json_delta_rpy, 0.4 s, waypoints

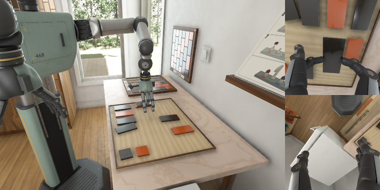R 469 -291 289, 0 0 -100, 0 100 0, 126, tips 0 -75 145, 23 74 147, 0 74 147, -23 74 147. L 455 292 68, 1 0 -100, -70 71 -1, 42, tips 0 31 130, 23 -84 143, 0 -29 131, -23 -78 144. Base. Camera 860 -426 520, -46 77 -44, 86 51 0

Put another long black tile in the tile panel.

{"right": {"position": {"x": -0.1, "y": 0.7, "z": 0.7}}, "left": {"position": {"x": -38.7, "y": 141.5, "z": 2.0}, "rotation": {"roll": 0.2, "pitch": 0.1, "yaw": 0.0}, "grip": 0.22, "thumb": {"thumb_x": 0.0, "thumb_y": -11.9, "thumb_z": -5.1}, "index": {"index_x": 0.0, "index_y": -4.7, "index_z": -3.7}, "middle": {"middle_x": 0.0, "middle_y": 17.5, "middle_z": -7.5}, "ring": {"ring_x": 0.0, "ring_y": -0.1, "ring_z": -0.1}}, "base": {"forward": -0.1, "left": 0.2, "turn_left": 0.0}}
